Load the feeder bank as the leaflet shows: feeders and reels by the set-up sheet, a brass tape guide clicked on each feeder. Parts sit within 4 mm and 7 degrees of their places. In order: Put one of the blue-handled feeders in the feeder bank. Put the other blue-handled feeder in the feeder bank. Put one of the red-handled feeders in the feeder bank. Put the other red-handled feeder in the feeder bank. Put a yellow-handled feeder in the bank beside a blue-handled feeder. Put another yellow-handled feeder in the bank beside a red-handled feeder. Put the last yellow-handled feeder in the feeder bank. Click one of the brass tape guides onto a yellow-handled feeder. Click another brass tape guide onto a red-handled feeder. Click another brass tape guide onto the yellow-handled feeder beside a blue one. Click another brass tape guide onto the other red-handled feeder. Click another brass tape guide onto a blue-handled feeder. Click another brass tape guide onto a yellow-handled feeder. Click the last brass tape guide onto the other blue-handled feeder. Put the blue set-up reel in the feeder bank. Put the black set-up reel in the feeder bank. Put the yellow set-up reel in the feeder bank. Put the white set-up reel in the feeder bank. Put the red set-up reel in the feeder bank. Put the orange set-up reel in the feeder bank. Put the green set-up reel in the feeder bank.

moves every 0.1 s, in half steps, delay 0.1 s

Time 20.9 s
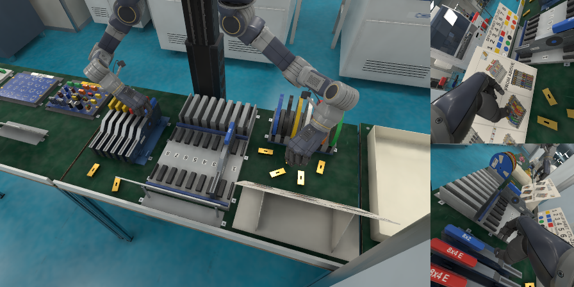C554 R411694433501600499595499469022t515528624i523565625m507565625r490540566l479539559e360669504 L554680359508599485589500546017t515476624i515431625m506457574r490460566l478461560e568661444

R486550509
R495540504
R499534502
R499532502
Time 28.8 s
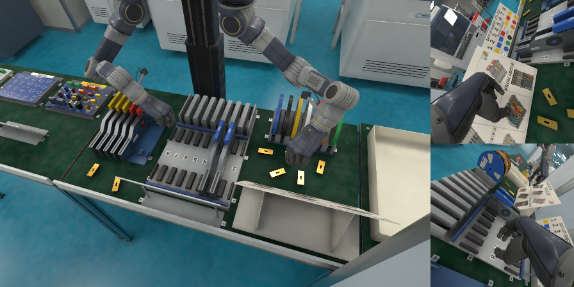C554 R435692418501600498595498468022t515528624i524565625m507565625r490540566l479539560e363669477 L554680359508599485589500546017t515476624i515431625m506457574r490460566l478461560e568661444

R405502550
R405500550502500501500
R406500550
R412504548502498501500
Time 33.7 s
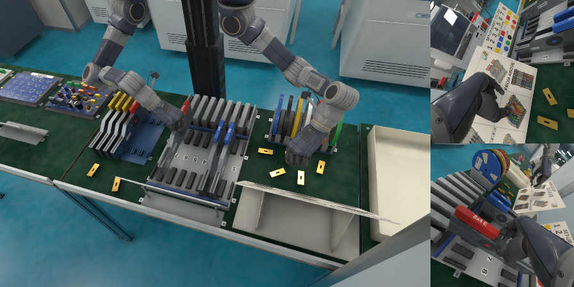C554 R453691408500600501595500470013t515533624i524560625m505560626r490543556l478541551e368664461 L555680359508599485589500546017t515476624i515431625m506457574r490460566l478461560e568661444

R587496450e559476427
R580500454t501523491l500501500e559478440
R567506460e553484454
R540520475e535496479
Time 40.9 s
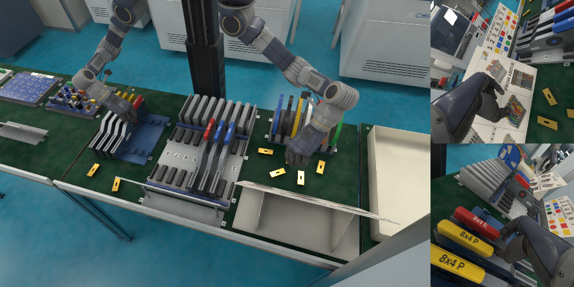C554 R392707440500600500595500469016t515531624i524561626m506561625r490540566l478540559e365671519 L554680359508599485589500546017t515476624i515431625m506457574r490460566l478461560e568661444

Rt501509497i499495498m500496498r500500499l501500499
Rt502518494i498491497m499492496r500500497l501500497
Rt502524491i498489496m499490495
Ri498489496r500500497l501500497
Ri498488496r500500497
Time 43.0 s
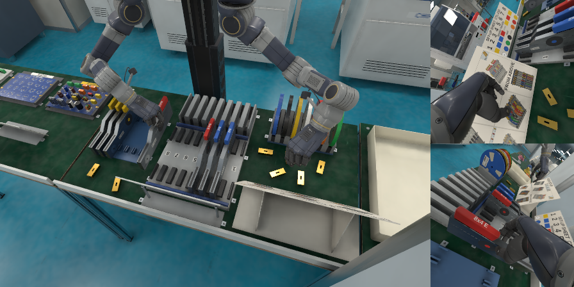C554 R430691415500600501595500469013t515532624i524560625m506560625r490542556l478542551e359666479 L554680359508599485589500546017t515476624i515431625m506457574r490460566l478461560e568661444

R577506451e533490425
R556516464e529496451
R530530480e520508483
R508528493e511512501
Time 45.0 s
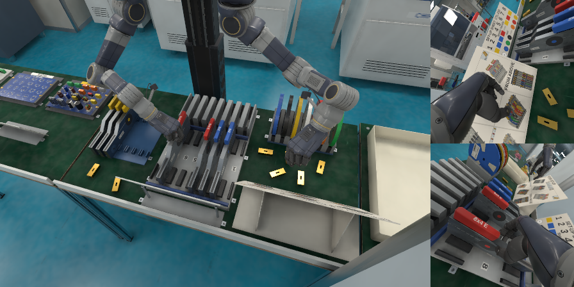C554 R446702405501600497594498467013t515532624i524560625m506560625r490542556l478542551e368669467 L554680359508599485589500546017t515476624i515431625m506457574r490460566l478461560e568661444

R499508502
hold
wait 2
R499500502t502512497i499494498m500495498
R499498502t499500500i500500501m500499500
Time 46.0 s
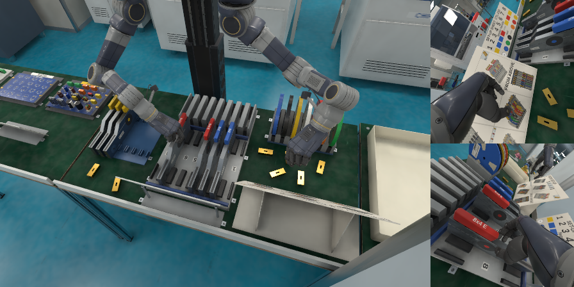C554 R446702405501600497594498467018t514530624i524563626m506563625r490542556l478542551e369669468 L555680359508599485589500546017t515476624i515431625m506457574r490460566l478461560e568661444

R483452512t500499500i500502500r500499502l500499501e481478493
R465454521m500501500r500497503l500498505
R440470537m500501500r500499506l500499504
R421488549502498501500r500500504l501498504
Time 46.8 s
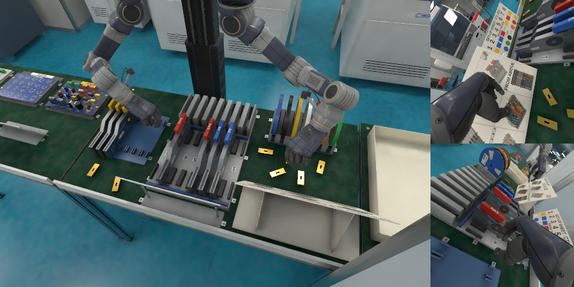C554 R422692419501600498594498467022t514528624i524565626m506565625r490540563l479539558e359668485 L554680359508599485589500546017t515476624i515431625m506457574r490460566l478461560e568661444

R409502557r500500502
R408502555502498501500r500500502
R408500555502498501500
R410500555
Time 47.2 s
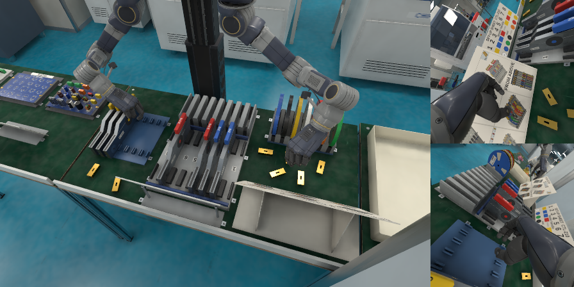C554 R402692431501600498595499468022t514529624i524565626m506565625r490540566l479539559e358668504 L554680359508599485589500546017t515476624i515431625m506457574r490460566l478461560e568661444

R415506551502498501500e499482557
R424512546
R447532533
R472548517502500501500
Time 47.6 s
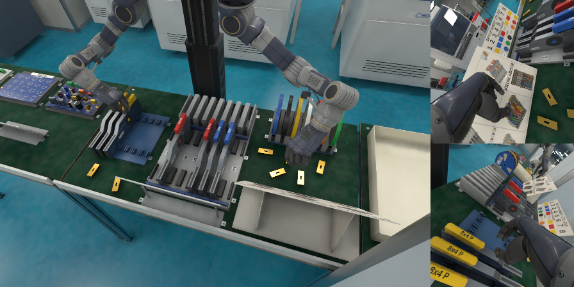C554 R385694441500600499595499469022t514528624i524565626m506565625r490540566l479539559e359665518 L554680359508599485589500546017t515476624i515431625m506457574r490460566l478461560e568661444

R490548507
R497540503
R499534502
R499530502
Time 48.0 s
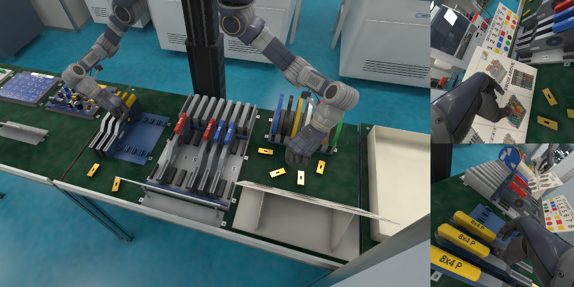C554 R383704443500600500595500469022t514528624i524565626m506565625r490540566l479539559e363668521 L554680359508599485589500546017t515476624i515431625m506457574r490460566l478461560e568661444

R501518502
Rt501499501
hold
Rt501498501
hold
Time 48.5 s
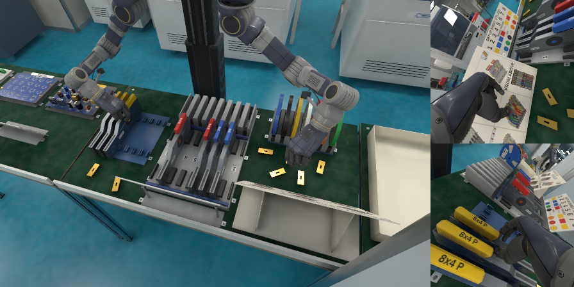C554 R383707443500600500595500469021t515529624i524565626m506565625r490540566l479539559e364669521 L554680359508599485589500546017t515476624i515431625m506457574r490460566l478461560e568661444

hold
Rt500498500
Rt500497500
R499502502
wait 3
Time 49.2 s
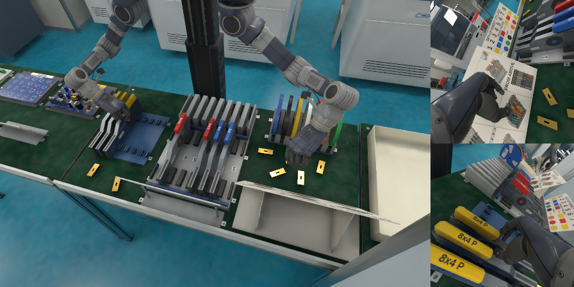C554 R383708443500600500595500469022t515528624i524565626m506565625r490540566l479539559e364669522 L554680359508599485589500546017t515476624i515431625m506457574r490460566l478461560e568661444

R501502502t500504500i499494499m500495500
R501504502
Rt500504500i500494500m500495500
R499502502t500498500i500501500m500495500
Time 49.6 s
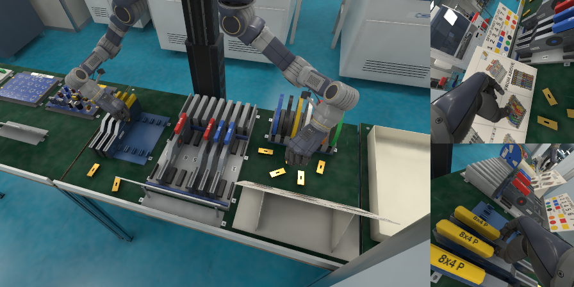C554 R383708443500600500595500469016t515530624i524561625m506561625r490540566l479539559e365669522 L554680359508599485589500546017t515476624i515431625m506457574r490460566l478461560e568661444

Rt501508498i499497499m500497499r500500499
Rt502517495i498492497m499494497r500500497l500501498
Rt503524492i498489496m499491495l501500497
Rm499490495r500500497l501500497
Rt503523492i498488496m500489495r500500497l501501497
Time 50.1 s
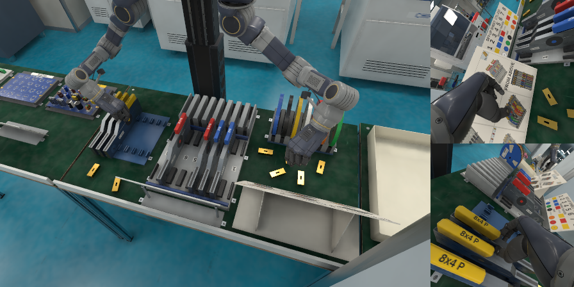C554 R383708443500600500595500469013t515533624i523560625m506560625r490540563l479539557e365669522 L554680359508599485589500546017t515476624i515431625m506457574r490460566l478461560e568661444

R500498500r500500497l501500498
R500482500r500500497l500500498
R501462502r500500497l500500498
R502434501e475478493
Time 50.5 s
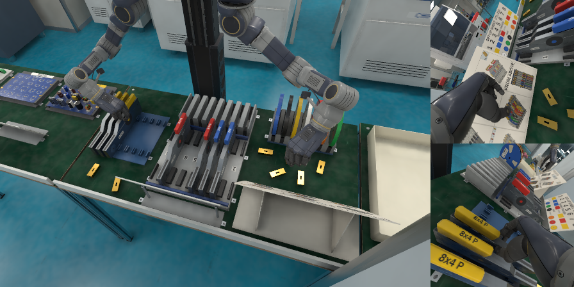C554 R383706442500600500595500469013t515533624i523560625m507560625r490540560l479539554e364669521 L554680359508599485589500546017t515476624i515431625m506457574r490460566l478461560e568661444

R508410500e466472485
R531408491t502522491r500501498l500501499e463476469
R554422477e465482454
R574438467e469488440
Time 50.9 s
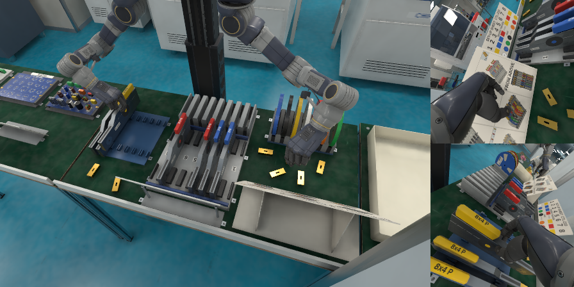C554 R387690441500600500595500469013t515533624i523560626m507560625r491540557l479540552e358665518 L554680359508599485589500546017t515476624i515431625m506457574r490460566l478461560e568661444

R585450463r499501499l500501499e474490430
R589456462e477488419
R589456462e481484410
R589456462r500502499e486480402
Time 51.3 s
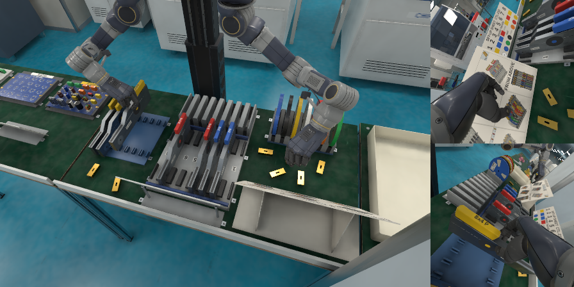C554 R405680432499600501595501469013t515533624i523560626m507560625r490541556l478541551e353662503 L554680359508599485589500546017t515476624i515431625m506457574r490460566l478461560e568661444

R589456462e494476397
R589456462e501470393
R588456460e510466390
R590462460e521468393
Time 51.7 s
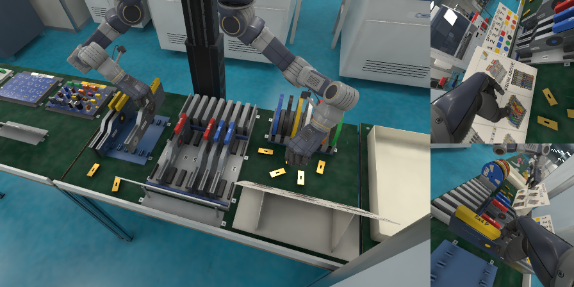C554 R425672423499600501595501469013t515533624i523560626m507560625r490543556l478541551e351656480 L554680359508599485589500546017t515476624i515431625m506457574r490460566l478461560e568661444

R592468459e533468398
R595476460e541470404
R595482460e550474411
R594488459e555476420
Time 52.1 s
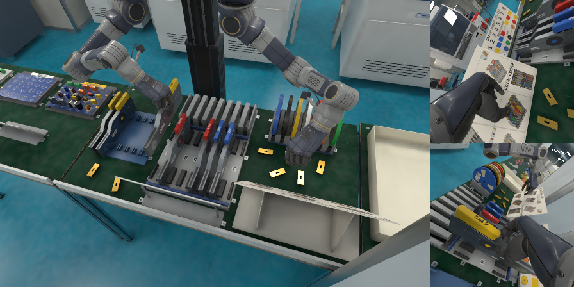C554 R445667414499600501595501469013t515533624i523560626m507560625r490543556l478541551e359649457 L554680359508599485589500546017t515476624i515431625m506457574r490460566l478461560e568661444

R591492457e562478429
R591494457e568478435
R591494457e572476440
R591494457498500499500e576476447
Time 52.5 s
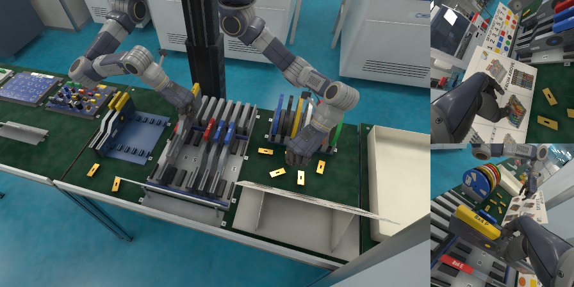C554 R466666404499600501595501469013t515533624i523560626m507560625r490543556l478541551e373644440 L555680359508599485589500546017t515476624i515431625m506457574r490460566l478461560e568661444

R592494459e580474453
R591492457e584474460
R591494457e588476467
R588500458e587480475
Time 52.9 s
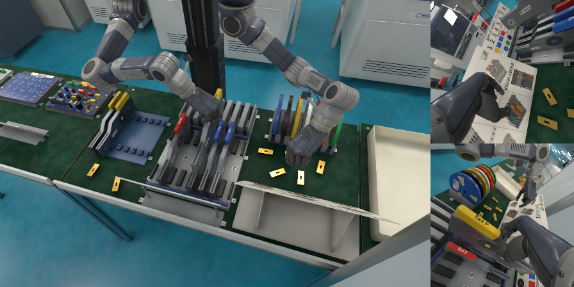C554 R487666395500600501595501469013t515533624i523560626m507560625r490543556l478541551e391639430 L555680359508599485589500546017t515476624i515431625m506457574r490460566l478461560e568661444

R580514461e583486483
R561532469e565502495
R542550479e547514502
R519562488e525524507
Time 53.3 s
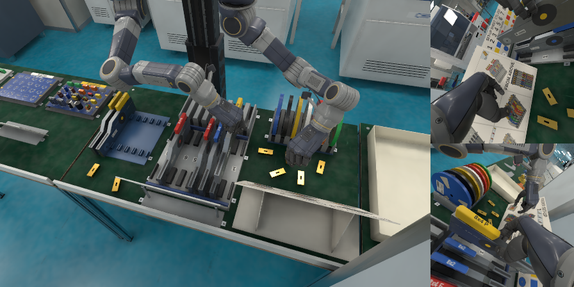C554 R504672387500600501595501469013t515533624i523560626m507560625r490543556l478541551e409636426 L555680359508599485589500546017t515476624i515431625m506457574r490460566l478461560e568661444

R504570493e511528509
R497574497e504534513
R496570501e504534513
R497562503e504528511
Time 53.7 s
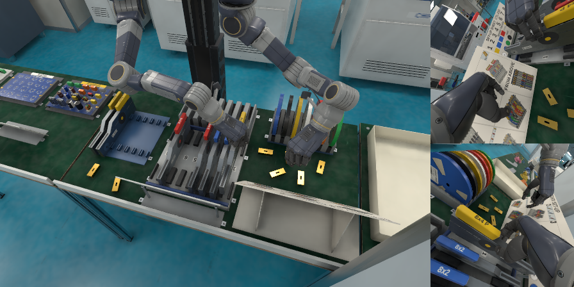C554 R506689386500600501595500469013t515533624i523560626m507560625r490543556l478541551e412643428 L554680359508599485589500546017t515476624i515431625m506457574r490460566l478461560e568661444

R497546503e505520509
R497522503t501522492m499488494e504510505
Re502502501
hold
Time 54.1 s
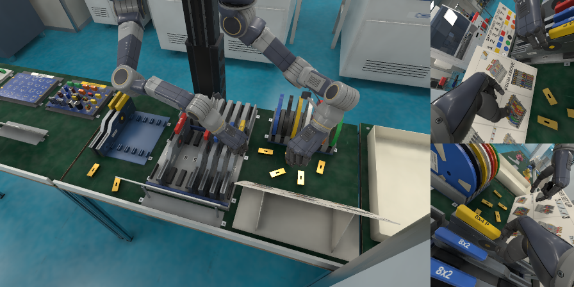C554 R506699386500600500595500469013t515533624i523560626m507560625r490543556l478541551e413648430 L555680359508599485589500546017t515476624i515431625m506457574r490460566l478461560e568661444

hold
R499492502
hold
hold
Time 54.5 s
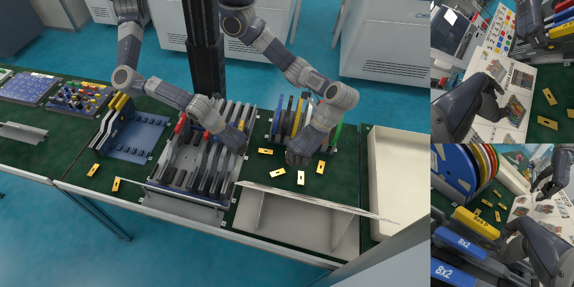C554 R506699385500600500595500469013t514532624i523560625m507560625r490543556l478541551e413648430 L555680359508599485589500546017t515476624i515431625m506457574r490460566l478461560e568661444

hold
hold
R499490504
hold
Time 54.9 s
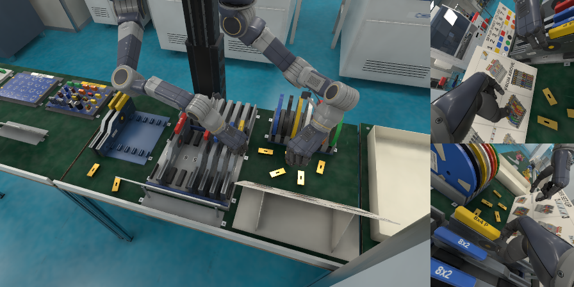C554 R506699385500600500595500469013t514532624i523560625m507560625r490543556l478541551e413648430 L555680359508599485589500546017t515476624i515431625m506457574r490460566l478461560e568661444

R497490503
hold
hold
R499492504
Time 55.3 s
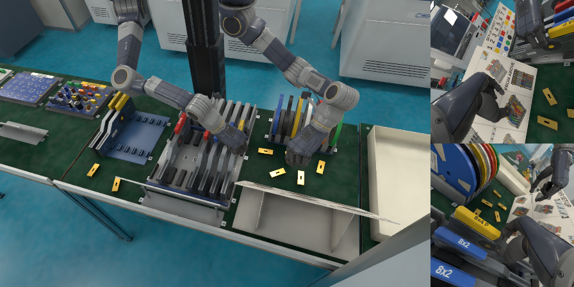C554 R505698385500600500595500469013t514532624i523560625m507560625r490543556l478541551e413648430 L555680359508599485589500546017t515476624i515431625m506457574r490460566l478461560e568661444

R499494504
R499496504498502499500
R499502504497502497500
R497510505497502497500
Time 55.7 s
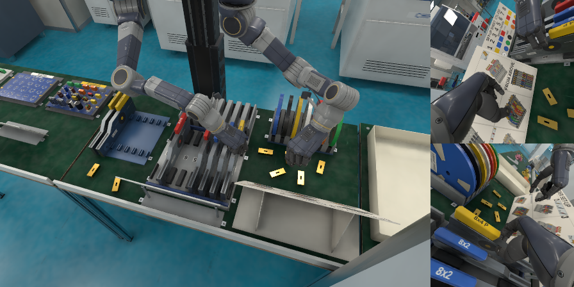C554 R506699386501600499595499468013t514532624i523560625m507560625r490543556l478541551e412648430 L555680359508599485589500546017t515476624i515431625m506457574r490460566l478461560e568661444

R497518505
R499522504
R499516502
hold
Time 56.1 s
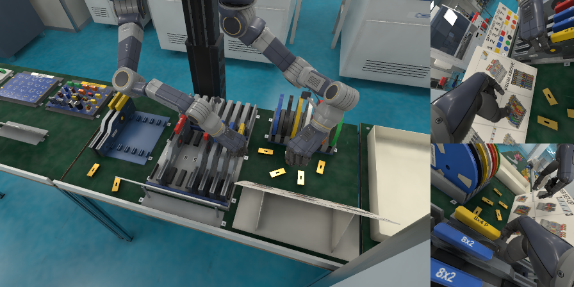C554 R506704386502600498595498468013t514532624i523560625m507560625r490543556l478541551e412651432 L555680359508599485589500546017t515476624i515431625m506457574r490460566l478461560e568661444

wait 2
R497500503t502517494i499491497m499491496
R497496503t500506499i500497499m500497499
R497490503t500499500i500501500m500501500
R499484502t500498500i500502500m500502500
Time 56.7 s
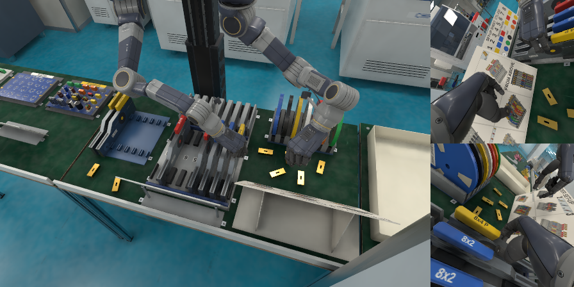C554 R506704386502600498595498468013t514532624i523560625m506560625r490543556l478541551e412652432 L555680359508599485589500546017t515476624i515431625m506457574r490460566l478461560e568661444

R499470502t500497500i499503500m500503500
R495458506t500497500i500503500m500503500e495478489
R486440510t500498500i500503500r500499502l500499502e481472487
R472428517r500496503l501497503
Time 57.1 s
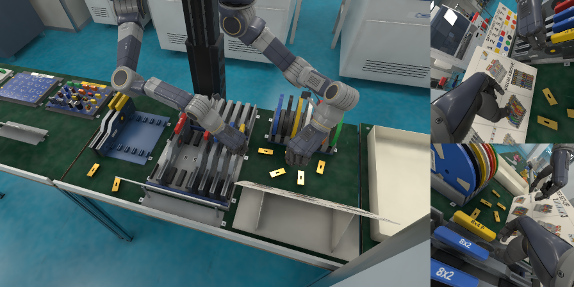C554 R505699386502600498595498468020t514529624i523563626m507564626r490543556l478541551e411649431 L555680359508599485589500546017t515476624i515431625m506457574r490460566l478461560e568661444

R445440525t501500500r500498506l501498505
R423460536i501500500r500499504
R409482543r500500503e415514524
R401498547r500500502l500500502e412518533
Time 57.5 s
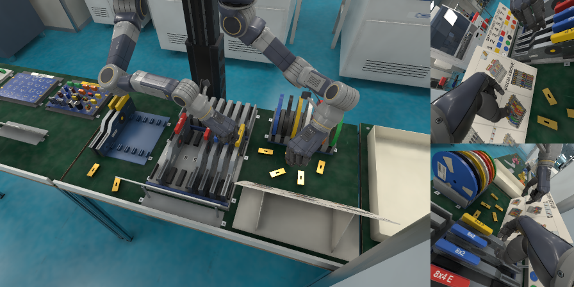C554 R495686391502600498595497468022t515528624i523565626m507565626r490540561l479539556e399647431 L555680359508599485589500546017t515476624i515431625m506457574r490460566l478461560e568661444

R400506548r500500502e413522544
R401508547502498501500r500500502l500500502
R401506547r500500502
R402506549r500500502l500500502
